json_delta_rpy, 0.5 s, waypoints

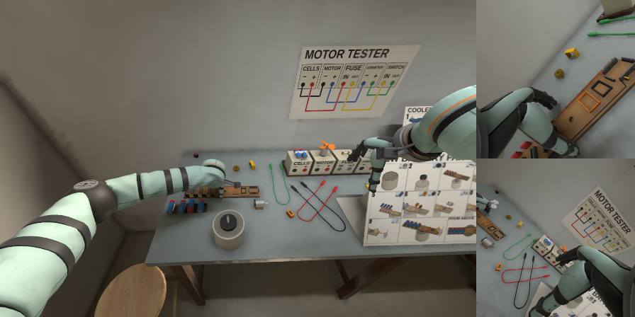R 451 -255 1116, 0 0 -100, 100 1 0, 81, tips 13 -10 103, 18 89 104, 3 90 105. L 605 115 852, 0 0 -100, -100 -9 0, 73, tips 12 4 104, 18 -82 105, 3 -83 105. Base. Camera 139 6 1398, 77 7 -64, 8 -100 -1

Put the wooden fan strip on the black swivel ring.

{"right": {"position": {"x": -0.2, "y": 0.6, "z": 0.2}, "thumb": {"thumb_x": -0.1, "thumb_y": 0.2, "thumb_z": 0.0}, "index": {"index_x": 0.1, "index_y": -0.2, "index_z": 0.1}, "middle": {"middle_x": 0.0, "middle_y": -0.1, "middle_z": 0.1}}, "left": {"position": {"x": 0.0, "y": 0.2, "z": -18.8}, "rotation": {"roll": -0.1, "pitch": 0.4, "yaw": -0.5}, "thumb": {"thumb_x": 0.1, "thumb_y": -0.1, "thumb_z": 0.0}, "index": {"index_x": 0.0, "index_y": -0.2, "index_z": 0.0}, "middle": {"middle_x": 0.0, "middle_y": 0.2, "middle_z": 0.0}}}
